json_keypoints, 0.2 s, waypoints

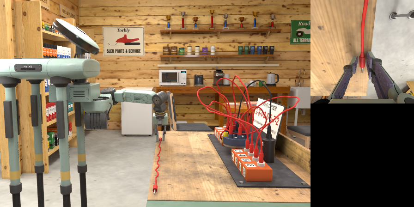R 546 244 24, 1 26 -97, -100 2 0, 24. Base. Camera 563 -1468 432, -3 99 -12, 100 3 0
{"arm": {"points": [544.8, 212.8, 139.7, 567.4, 243.3, 23.8, 523.7, 244.2, 23.7]}, "base": [0.0, 0.0, 0.000]}

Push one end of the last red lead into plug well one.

{"arm": {"points": [544.8, 213.0, 140.0, 555.6, 243.8, 24.0, 535.6, 244.2, 24.0]}, "base": [0.0, 0.3, 0.000]}
